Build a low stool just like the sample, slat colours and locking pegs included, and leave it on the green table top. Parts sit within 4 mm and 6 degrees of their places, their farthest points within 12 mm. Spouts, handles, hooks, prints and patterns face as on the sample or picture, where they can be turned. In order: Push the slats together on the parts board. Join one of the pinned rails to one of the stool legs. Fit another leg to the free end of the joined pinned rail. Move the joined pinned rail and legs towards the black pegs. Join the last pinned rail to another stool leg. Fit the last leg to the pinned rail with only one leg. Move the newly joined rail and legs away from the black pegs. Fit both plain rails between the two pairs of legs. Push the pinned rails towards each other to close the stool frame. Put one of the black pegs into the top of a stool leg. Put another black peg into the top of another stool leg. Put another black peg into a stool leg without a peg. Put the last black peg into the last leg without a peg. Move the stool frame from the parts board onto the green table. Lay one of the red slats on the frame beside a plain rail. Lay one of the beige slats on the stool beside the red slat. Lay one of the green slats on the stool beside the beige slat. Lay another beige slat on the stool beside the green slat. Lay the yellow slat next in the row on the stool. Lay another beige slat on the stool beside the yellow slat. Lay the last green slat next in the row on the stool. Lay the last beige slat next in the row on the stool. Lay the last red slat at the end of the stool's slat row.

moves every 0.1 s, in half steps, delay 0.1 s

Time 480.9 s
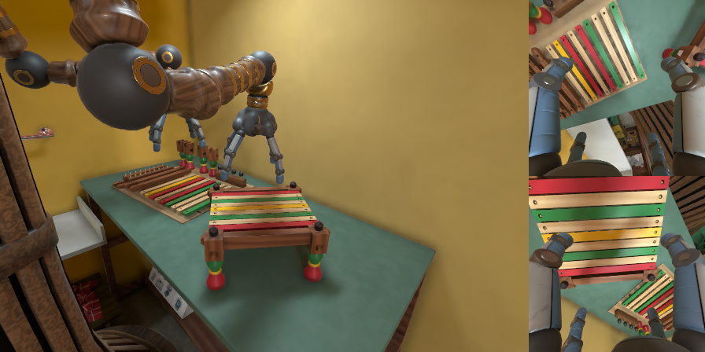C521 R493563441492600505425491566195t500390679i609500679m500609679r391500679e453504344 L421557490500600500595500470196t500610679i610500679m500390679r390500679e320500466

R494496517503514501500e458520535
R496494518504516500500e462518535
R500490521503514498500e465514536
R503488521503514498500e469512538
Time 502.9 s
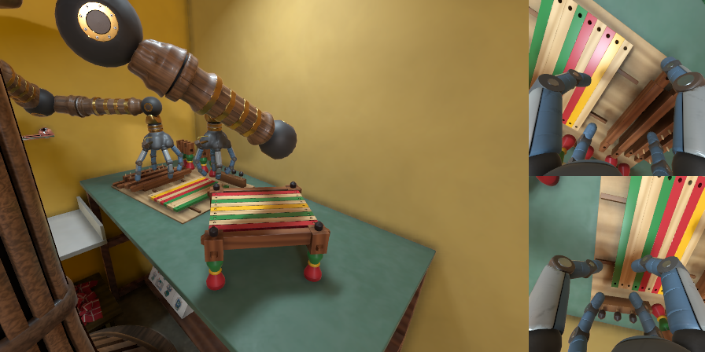C521 R451594520500600499462501592076t500452679i548500679m500548679r452500679e510536435 L385603526507600496438501422160t500610679i570500679m500430679r391500679e278530509

R480452603503476501500e461442595 L398498543500422509500i488500500m500512500e438514463
R479454606503476501500e456442589 L398498543500424509500i488500500m500512500e443514463
R479454606503476501500e448442588 L409500537502430508500i488500500m500512500e454514466
R481454605502476499500e442440585 L423500534502440508500i487500500m500513500e466512471
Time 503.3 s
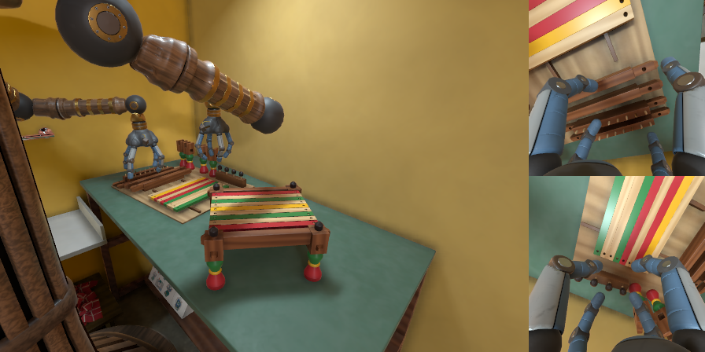C521 R446583544499600499445501583076t500452679i548500679m500548679r452500679e501523456 L363603536503600499492499400145t500610679i555500679m500445679r391500679e264534500

R482454606503476498500e435440580 L445498524501458506500i487500500m500513500e479506482
R482458604504476500500e429442574 L467498514502474503500i487500500m500513500
R485470593503478501500e426450564 L486498503i487500499m500513499
R489486575503482498500 L499498498501498502500t500486502i492500497m500508497r511500503
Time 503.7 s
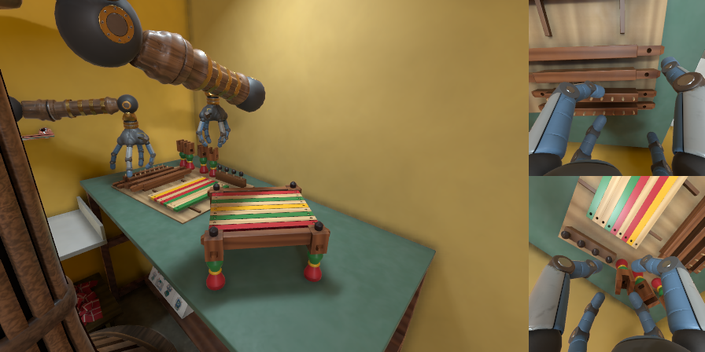C521 R441575567499600498430501572076t500452679i548500679m500548679r452500679e485509472 L354603540501600500515500401130t500610679i539500679m500461679r391500679e259535496

R496508541503490498500 Lt500464502i476500488m500524488r536500506
R504522511 Lt500486500i497500501m500503501r503500500
R508520498 Lt500494498i503500504m500497504r498500497
Lt500497498i508500506m500492506r495500496
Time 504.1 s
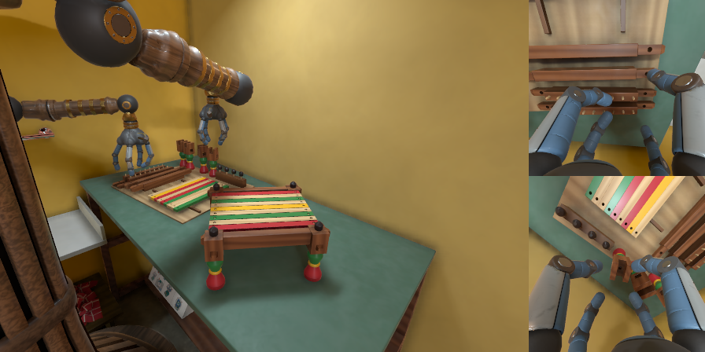C521 R440578573500600499427501569076t500452679i548500679m500548679r452500679e479509476 L354603540500600500515500401098t500588680i530500677m500470677r404500681e260535496

Lt500488499r505500498
L499498498t500484499r509500499
Lt500487500r510500499
Lt500488500r510500500
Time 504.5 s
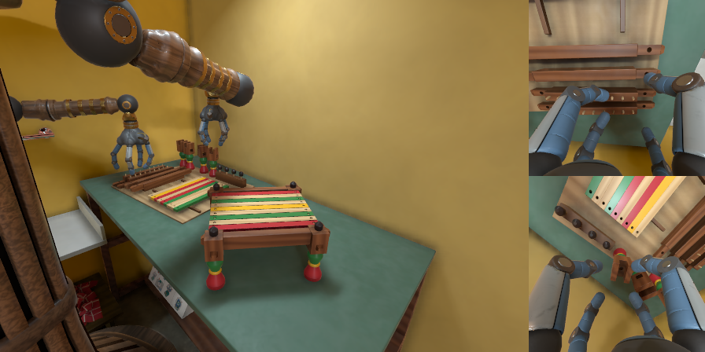C521 R440578573500600500427500569076t500452679i548500679m500548679r452500679e479509476 L354603540500600500515500401085t500571679i533500679m500467679r413500679e259535496

R504498495 L503498496t500488500r512500500
R506498494 L505498497t500488500r512500500
Lt500488500r512500500
R503500496 Lt500488500r512500500
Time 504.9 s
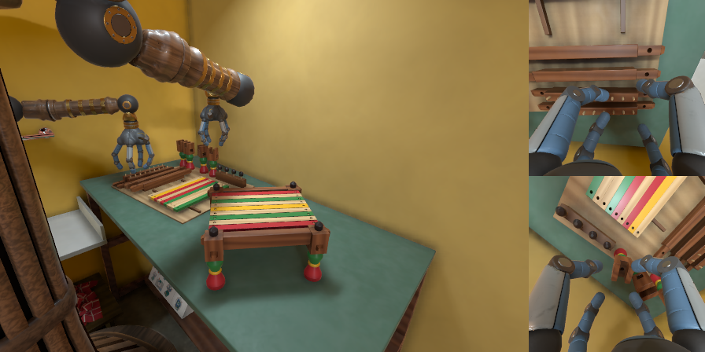C521 R441578573500600500427500569076t500452679i548500679m500548679r452500679e480509475 L355603540500600500515500401069t500556679i533500679m500467679r427500679e260535496

Lt500488500r512500500
Lt500487500r512500500
Lt500487500r512500500
Lt500489500r512500500
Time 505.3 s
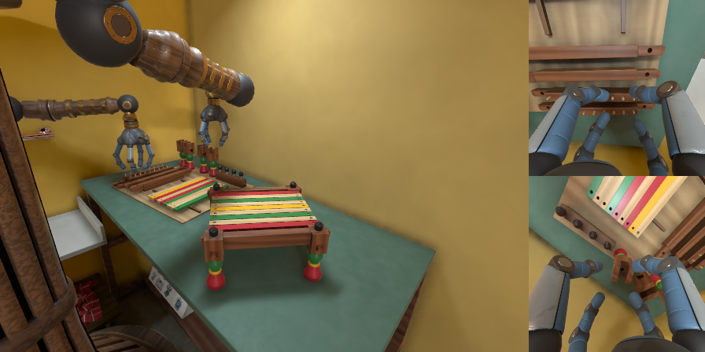C521 R441578573500600500427500569076t500452679i548500679m500548679r452500679e480509475 L355603540500600500515500401053t500539679i533500679m500467679r441500679e260535496

Lt500494500r512500500
Lt500497500r512500500
Lr512500500
Rt500503500i497500500m500497500r502500500 Lr513500500
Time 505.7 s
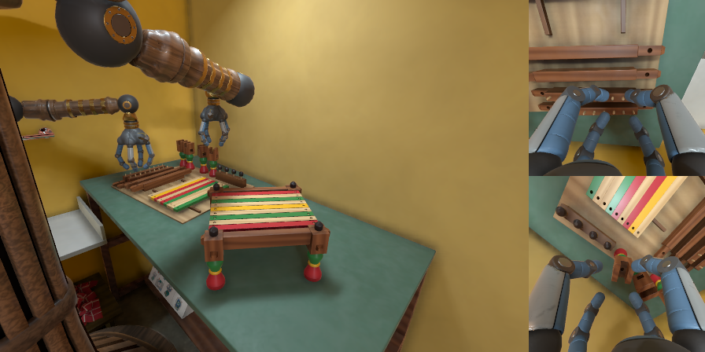C521 R441578573500600500427500569076t500452679i548500679m500548679r452500679e480509475 L355603540500600500515500401047t500533679i533500679m500467679r456500679e260535496

R500498496502508499500t500508500i491500500m500491500r508500500 Lt500496498i494500498m500506498r506500498
R500498496503518498500t500505500i495500500m500496500r505500500 Lt500485493i478500489m500522489r519500491
R497500495505528497500t500509497i487500496m500487496r513500496 Lt500501500i501500500m500499500r505500500
R495500496507536496500t500502500i498500500m500498500r502500500
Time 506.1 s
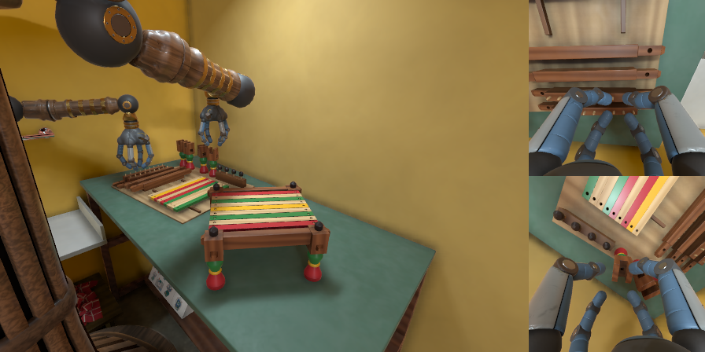C521 R441578573502600502437500578061t500460678i540500678m500540678r459500678e481510475 L355603540500600500515500401025t500524675i521500674m500479674r472500675e260535496

R497502495509538495500t500503501i496500501m500496501r503500501e501506497
R497500495509540495500t500501502r501500502
R497500495510540497500t500504499i493500498m500493498r506500498
R494502494510538497500t500518492i475500488m500475488r525500489
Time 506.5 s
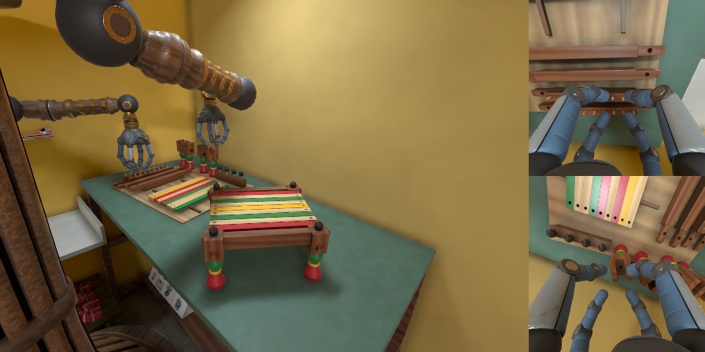C521 R440579572507600507464495593053t500463679i536500679m500536679r464500678e482513473 L355603540500600500515500401046t500533679i532500679m500468679r467500679e260535496

R494502494510538497500t500501500i501500500m500501500r500500501
R494502494511538499500t500495502
R495500496511538499500t500491504i513500506m500513506e496510497
R497502495511538499500
